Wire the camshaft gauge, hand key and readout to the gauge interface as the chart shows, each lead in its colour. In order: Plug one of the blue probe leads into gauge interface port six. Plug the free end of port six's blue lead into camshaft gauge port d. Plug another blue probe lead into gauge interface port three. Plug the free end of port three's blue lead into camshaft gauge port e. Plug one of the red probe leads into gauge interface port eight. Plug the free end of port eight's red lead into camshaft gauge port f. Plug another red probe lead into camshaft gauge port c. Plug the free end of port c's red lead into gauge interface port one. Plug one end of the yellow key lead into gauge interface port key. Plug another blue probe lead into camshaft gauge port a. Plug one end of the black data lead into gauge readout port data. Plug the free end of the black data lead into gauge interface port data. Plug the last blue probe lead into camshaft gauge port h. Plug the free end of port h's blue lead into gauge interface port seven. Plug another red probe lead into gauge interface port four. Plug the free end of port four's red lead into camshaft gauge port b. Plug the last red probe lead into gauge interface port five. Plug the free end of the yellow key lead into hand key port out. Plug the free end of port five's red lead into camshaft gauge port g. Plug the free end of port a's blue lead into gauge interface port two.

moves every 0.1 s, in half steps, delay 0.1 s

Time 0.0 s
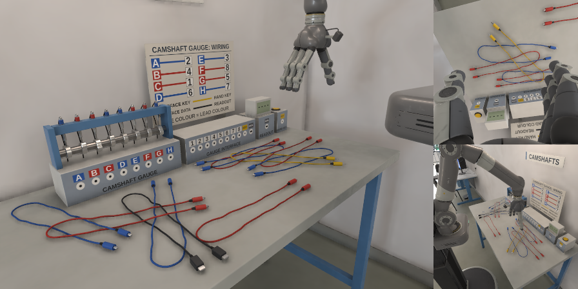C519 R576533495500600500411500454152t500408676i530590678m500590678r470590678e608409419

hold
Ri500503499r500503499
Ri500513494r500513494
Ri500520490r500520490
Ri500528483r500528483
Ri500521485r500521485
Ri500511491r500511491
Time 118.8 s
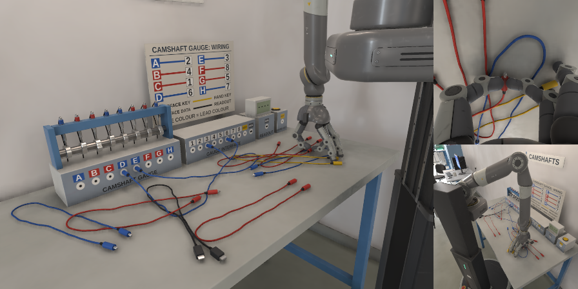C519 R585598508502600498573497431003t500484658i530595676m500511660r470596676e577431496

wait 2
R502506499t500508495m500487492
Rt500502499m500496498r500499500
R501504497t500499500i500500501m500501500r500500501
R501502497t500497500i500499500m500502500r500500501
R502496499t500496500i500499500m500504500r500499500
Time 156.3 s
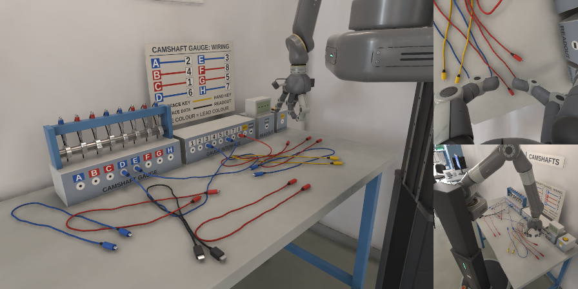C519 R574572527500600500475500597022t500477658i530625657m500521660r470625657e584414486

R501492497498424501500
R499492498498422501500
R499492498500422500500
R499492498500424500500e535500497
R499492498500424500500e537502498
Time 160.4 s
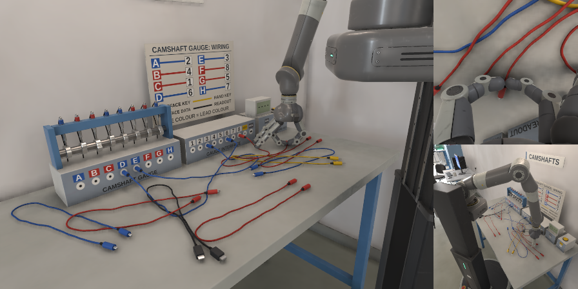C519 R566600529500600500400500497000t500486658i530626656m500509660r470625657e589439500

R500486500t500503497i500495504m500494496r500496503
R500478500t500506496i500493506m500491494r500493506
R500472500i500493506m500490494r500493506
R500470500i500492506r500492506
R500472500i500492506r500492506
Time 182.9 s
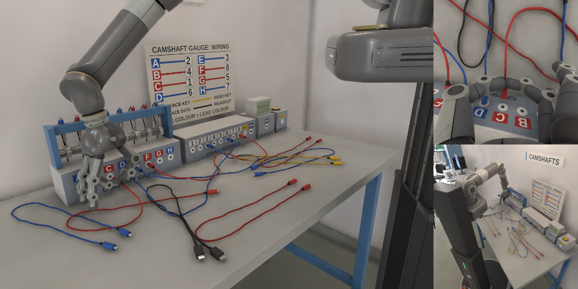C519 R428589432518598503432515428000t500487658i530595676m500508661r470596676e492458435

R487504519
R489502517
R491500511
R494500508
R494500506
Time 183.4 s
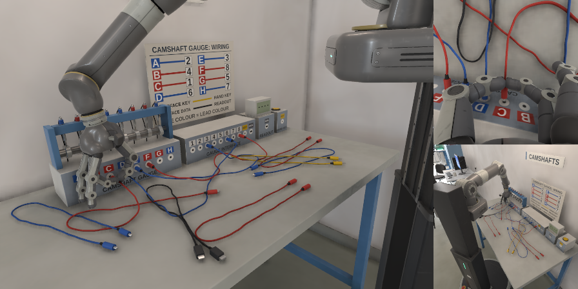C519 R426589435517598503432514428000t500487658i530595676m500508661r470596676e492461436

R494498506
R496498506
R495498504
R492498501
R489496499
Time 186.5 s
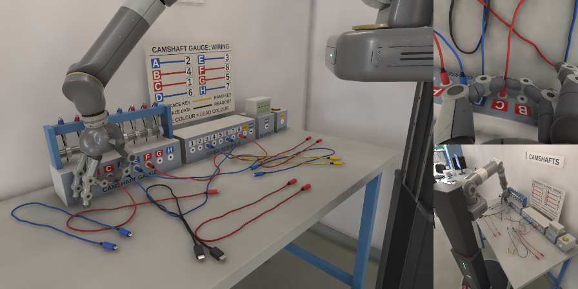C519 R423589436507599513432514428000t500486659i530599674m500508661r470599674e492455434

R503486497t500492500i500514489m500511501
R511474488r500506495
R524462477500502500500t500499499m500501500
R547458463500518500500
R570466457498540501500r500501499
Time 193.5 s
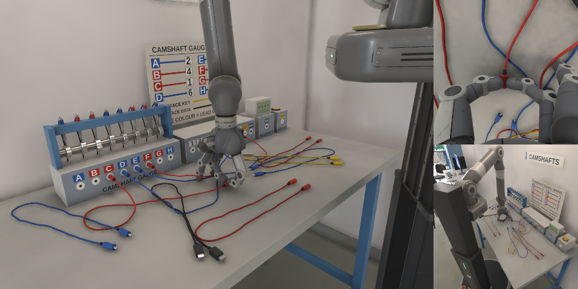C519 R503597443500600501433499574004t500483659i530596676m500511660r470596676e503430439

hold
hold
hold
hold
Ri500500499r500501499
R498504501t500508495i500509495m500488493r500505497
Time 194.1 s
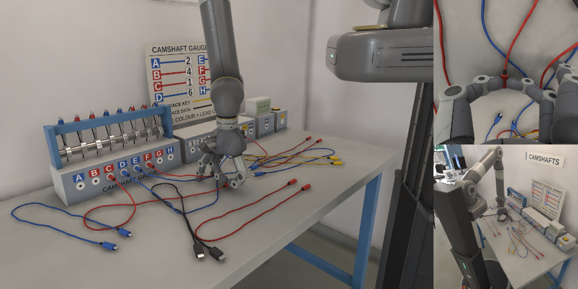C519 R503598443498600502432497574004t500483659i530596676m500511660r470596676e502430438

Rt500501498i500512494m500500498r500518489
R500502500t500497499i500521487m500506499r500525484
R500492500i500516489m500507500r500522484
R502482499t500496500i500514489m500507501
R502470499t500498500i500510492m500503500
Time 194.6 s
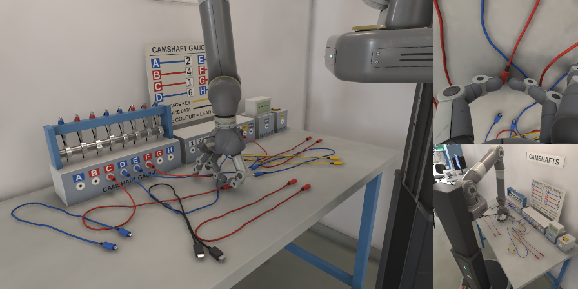C519 R503598444500600501433500574010t500482658i530615665m500515659r470621661e503430440

R500458500i500506495m500501500r500505496
R498444501r500505496
R499440498
R492460496
R487486494
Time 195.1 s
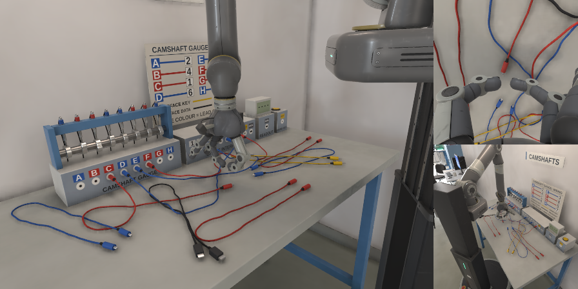C519 R503584443500600500433500574015t500480658i530624657m500518660r470624658e510418439

hold
R496502499
hold
hold
R492524494500504500500t500499500m500501500
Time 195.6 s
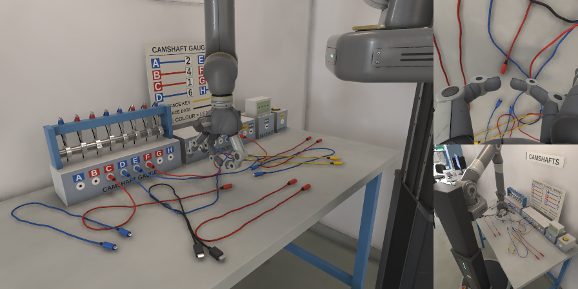C519 R501584443500600500433500574015t500480658i530625657m500518660r470625657e511416438

R485550488500510500500
R485556488500512500500
R487546494500510500500
R492536496
R497528497501502502500
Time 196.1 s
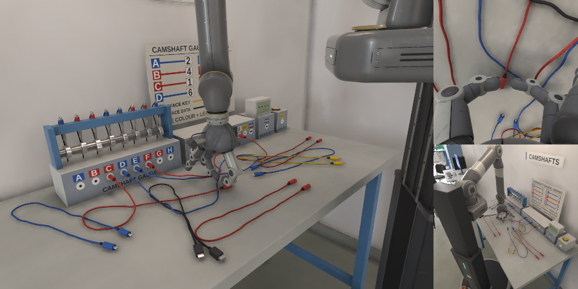C519 R498595440501600500439501579017t500479658i530625657m500519660r470625657e504426438

R499520498
R500514500
hold
R500502500
hold
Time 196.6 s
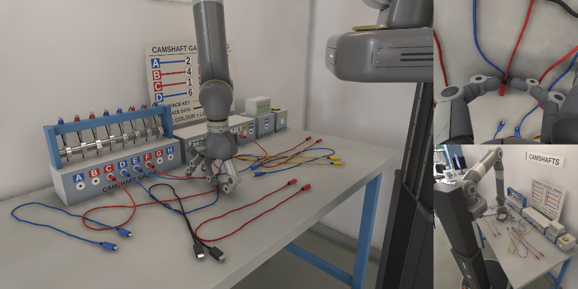C519 R498599440500600500439500579017t500479658i530625657m500519660r470625657e501432437

R500500500
Rt500504500m500496500
Rt500505500m500495500
R500502500m500495500
Rt500504500m500495500
R503500501t500503500m500495500
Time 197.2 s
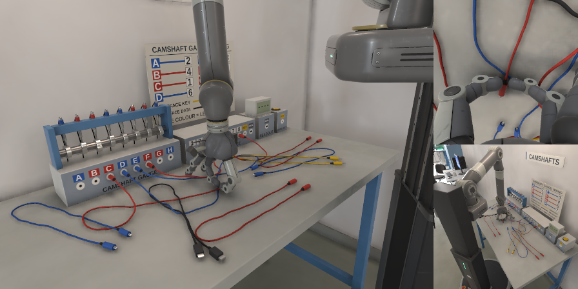C519 R498600440500600500439500579009t500483658i530625657m500515660r470625657e501432437

Rt500503500m500495500
R500500500t500504500m500495500
R497498499t500500499m500498499
Rt500503498i500495504m500494496r500497502
R500492500t500505496i500493506m500490493r500493506
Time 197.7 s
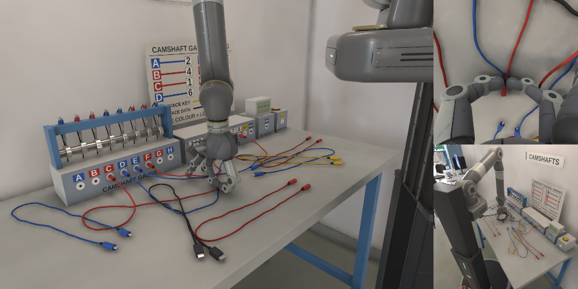C519 R498600440500600500439500579002t500485659i530625657m500511661r470625657e501432437

R500486500t500507495i500492506m500490493r500493506
R500478500t500508495i500492506m500489494r500492506
R502472499i500492506r500492506
R502470499i500492505r500492506
R500472500i500492505r500492505
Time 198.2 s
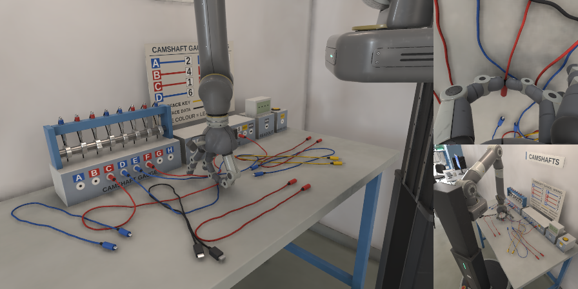C519 R498596440500600500439500579002t500485658i530615664m500510660r470615665e503427437

R500484500i500492505r500492505
Ri500492505r500493504
Ri500492505r500493504
Ri500491504r500494503
R499496503
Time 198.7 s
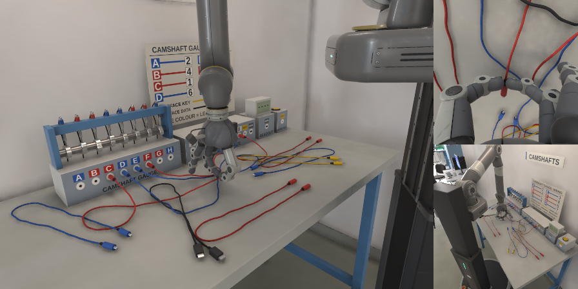C519 R498591440500600500439500579002t500485658i530603672m500510660r470604672e505424437

R496476514500498500500i500496502r500496502
R494454525500490500500
R492450539499464498500r500496501
R488462553501436497500
R487476560501424497500
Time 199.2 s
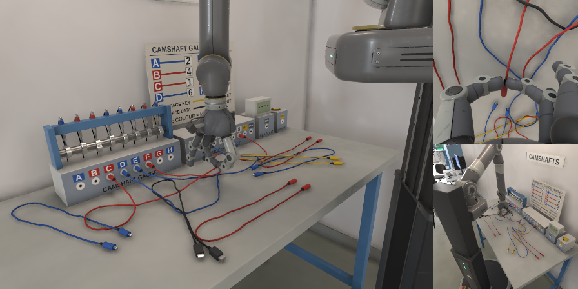C519 R497585444500600500434500575002t500485658i530595676m500510660r470597675e511417440

R489490561501422497500e535498566
R488498563502422499500e534508569
R490504563502422499500e530514564
R488510559502424499500e529520560
R487512560501424502500e531524559
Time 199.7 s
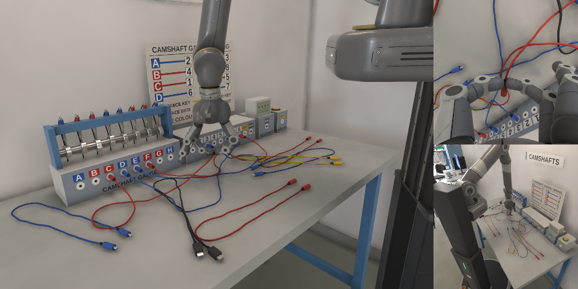C519 R493581462501600502400501504002t500485658i530595676m500510660r470595676e521417457

R484516558501424502500e531530559
R481518557503424501500e531534559
R477524550503432501500e524540553
R475526544503446501500
R477524533501470502500
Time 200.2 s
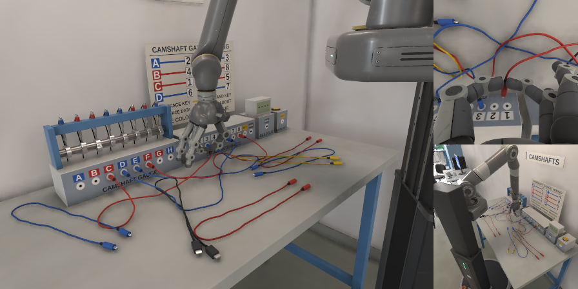C519 R488586477498600503422500438002t500485658i530595676m500510660r470595676e529426473

R482518523501490502500
R491510511
hold
hold
hold
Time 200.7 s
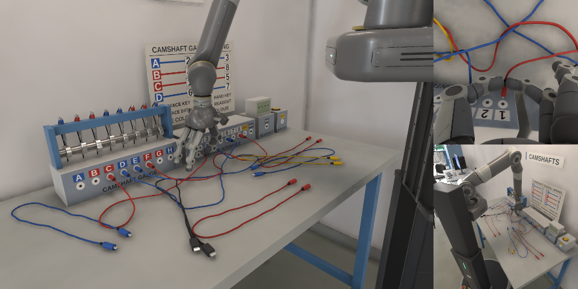C519 R485590483497600503431500427002t500485658i530595676m500510660r470595676e530432478

R490498508
R484496514
R487498513
R492500509
R494500508
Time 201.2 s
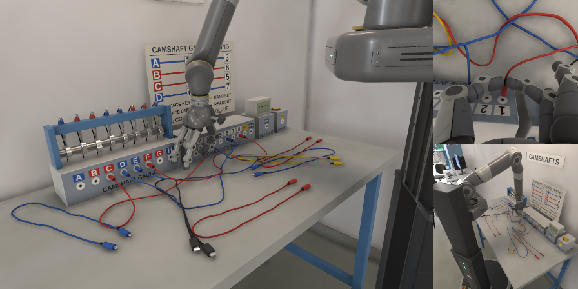C519 R482589485497600503431500428002t500485658i530595676m500510660r470595676e530433479

R494500508
R496498506t500509494m500490495r500500501
hold
R496496501
R494496502
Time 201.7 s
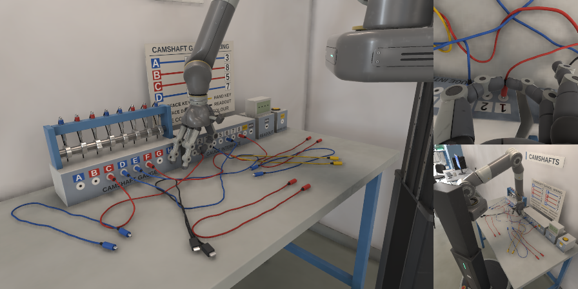C519 R481589486497600503431500428002t500485658i530595676m500510661r470595676e531434480

R494498502500498500500
hold
hold
R494498506
R489498512
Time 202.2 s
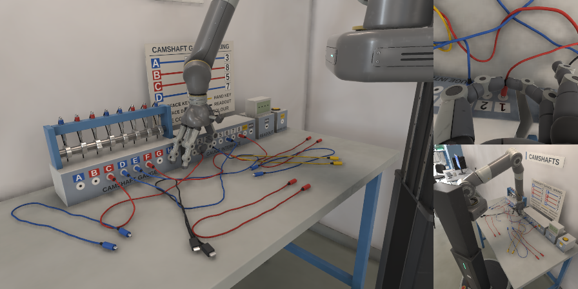C519 R481589486497600503432500427002t500485658i530595676m500511661r470595677e531434480

R484498516
R481498519
R478498522
R480498522t500507496m500488493
Rm500487492
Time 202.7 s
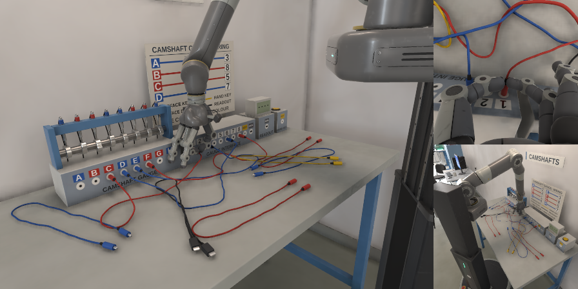C519 R480589488498600502431500427002t500486658i530595676m500511661r470595677e531436481

R482498517
R487498511
R496496506
R498498501
R499498498
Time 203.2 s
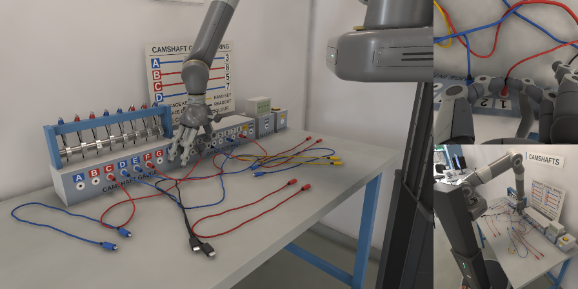C519 R480589488497600503432500427002t500486658i530595676m500511661r470595677e531435480

R501498497
hold
Rt500505497i500499500m500491494r500499500
Rt500503499m500493496
Ri500501499r500501499
Rt500503498i500503499r500503499
Rt500502499i500501500m500497498r500501500
R500500500t500500499i500499501m500501500r500499501
Rt500498500m500502500
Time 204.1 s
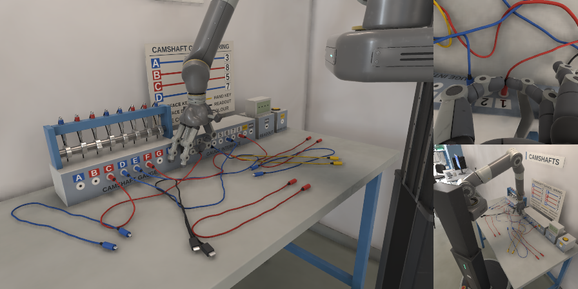C519 R480589488497600503432500427002t500485658i530596676m500511661r470596676e531434480

Rt500497500m500503500
R501496497t500495500i500503498m500506500r500503498
R501490497i500516491m500506499r500515492
R504478494500502500500i500523486m500504499r500521487
R511462488500504500500i500520488r500520487
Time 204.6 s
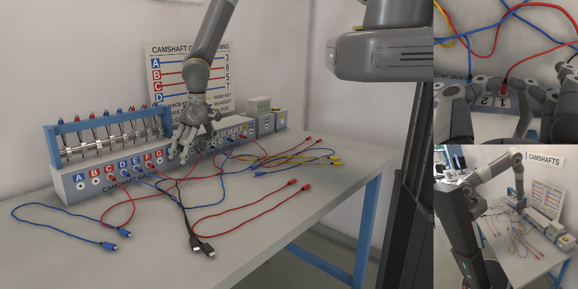C519 R480587487497600503432500427013t500481658i530604672m500517661r470603672e531433480

R530456481500516500500i500514490r500515489
R561460475499536498500i500508493r500510492
R585472477499552498500i500504496r500506495
R599486485498562501500i500505496r500504497
R603498492497566499500i500505496
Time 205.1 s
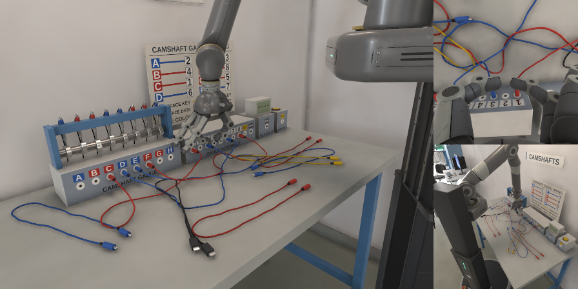C519 R495578482498600504412500452014t500480658i530619662m500518660r470623658e535419473

R604500496497566499500
R597500505499566498500i500503497
R585500520499566498500
R577502535497566499500
R577502546497566499500i500501499
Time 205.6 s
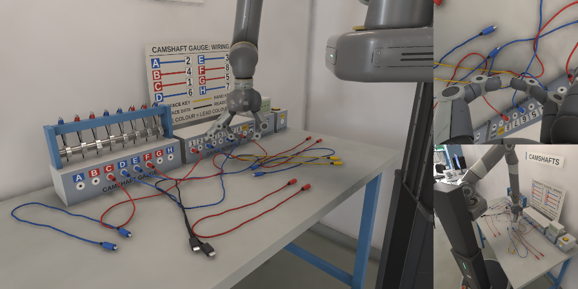C519 R521578484500600503401500514014t500480658i530624658m500518660r470625657e538412469

R581502551498566501500
R586500549500566500500
R598500540500566500500
R610500530500566500500
R622500511498566501500
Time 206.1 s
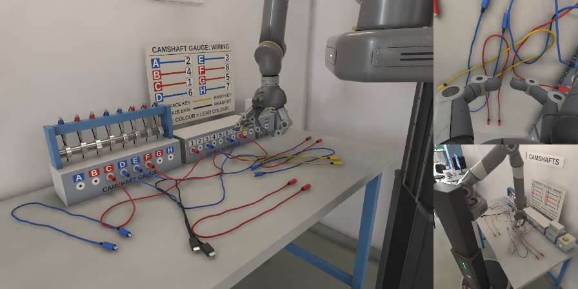C519 R546578496501600501429500571014t500480658i530624657m500518660r470625657e554412478

R630500485499564503500
R634502465501564502500
R631506451500566500500
R617510445500562500500
R600516445500552500500e563516517
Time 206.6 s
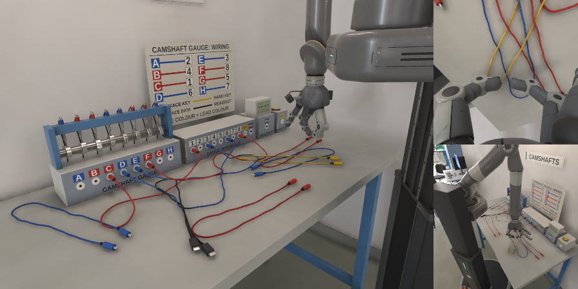C519 R581579489500600500485500599015t500480658i530624657m500518660r470625657e576411483

R578520450500538500500e548522517
R552518461500520500500
R530514475
R513506489499500498500
hold
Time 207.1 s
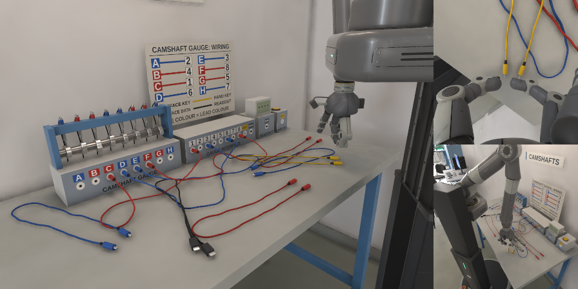C519 R597583479500600500509500600015t500480658i530624657m500518660r470625657e590416487

R498500501
R498500501500500500500
R494514502
R484538503
R478554503500502500500
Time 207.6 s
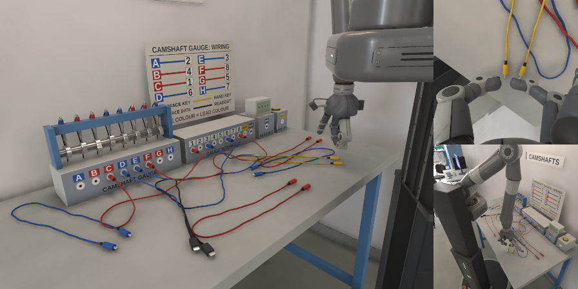C519 R596586479500600500509500600015t500480658i530624657m500518660r470625657e589417488

R480554505
R488544502
R494534502
R496524501
R498518501
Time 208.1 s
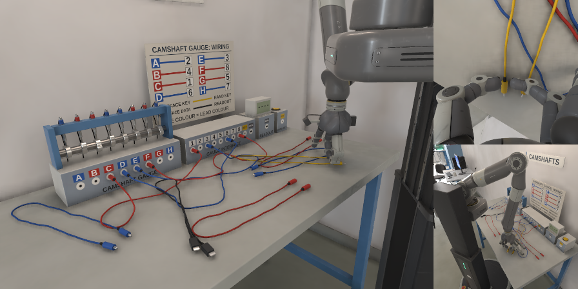C519 R593598480500600500510500599015t500480658i530624657m500518660r470625657e583431496

R499510498
hold
R500500500
hold
hold
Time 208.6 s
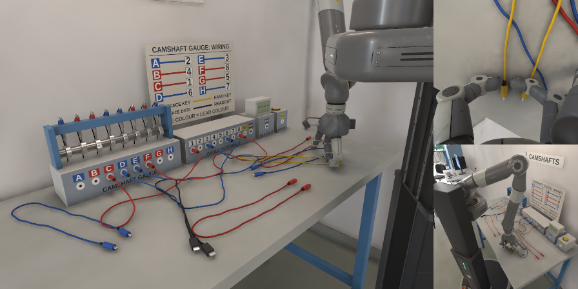C519 R592600480500600500510500599015t500480658i530624657m500518660r470625657e582434497

Rt500504500m500495499
R502502499t500505500
Rm500495500
Rt500504500m500495500
Rt500503500m500495500
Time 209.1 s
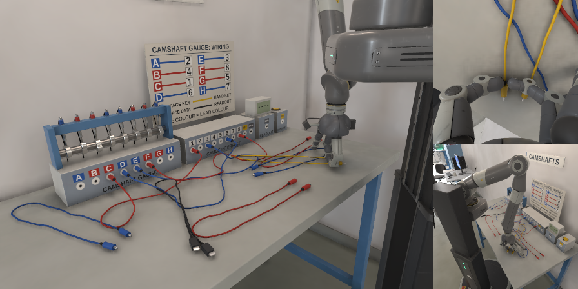C519 R593600480500600500510500599006t500484658i530624657m500513660r470625657e582434498

Rt500504500m500495500
R498498501t500504500m500496500
R498496501t500500499m500499500
R500492500t500502498i500497502m500495497r500498501
R500486500t500504497i500493506m500491494r500494505
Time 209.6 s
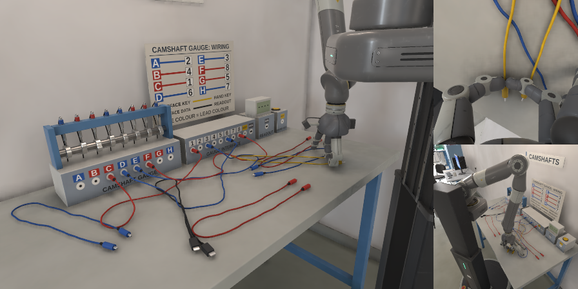C519 R592600480500600500510500599000t500487658i530624657m500509661r470625657e582434497

R500478500t500506496i500492506m500489493r500493506
R499472498i500492506r500492506
R500470500t500507496i500492506m500489493r500492506
R500474500i500492505r500492506
R499484498i500492505r500492505
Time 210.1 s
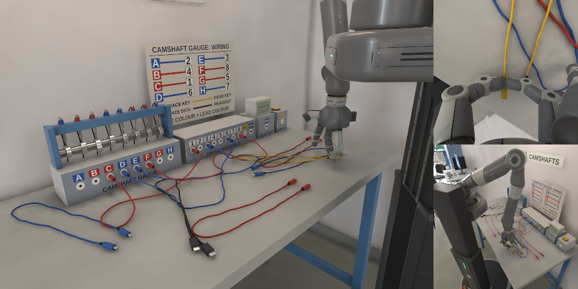C519 R592594480500600500510500599000t500487658i530614665m500508660r470615665e583427494

Ri500492505r500492505
Ri500492505r500492505
Ri500492504r500492505
R501496502i500492504r500493504
R496472506i500493504r500496502
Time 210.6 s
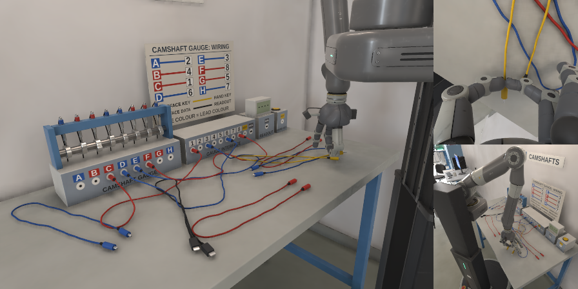C519 R592592480500600500510500599000t500487658i530600673m500508660r470602674e583425493

R487446513500498500500
R475428525502480499500r500498501
R463426540504460501500
R452444550505442502500
R447468556506428504500
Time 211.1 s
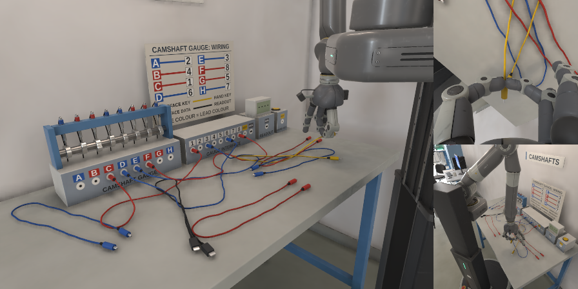C519 R586576487499600503489497599000t500487658i530595677m500508660r470598675e582409483

R445490555504422507500
R443504549505420509500
R444512540505422509500
R444516534503422509500
R444516534501422510500
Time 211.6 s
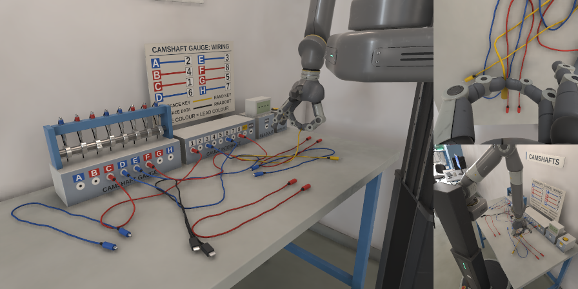C519 R570575500490599504424490565000t500487658i530595677m500508660r470597676e587408482

R447514535502424512500
R450512538499428511500
R450512540499432509500e599584525
R451514542497434510500e574586525
R454516543497436510500e539582527
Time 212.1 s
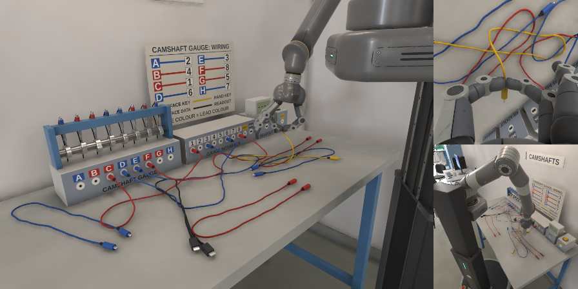C519 R555579510483598493401483501000t500487658i530595677m500508660r470597676e612425489

R453518541497436510500
R452520540496434508500
R453522541496432506500
R453526541496438506500
R457530540495450504500
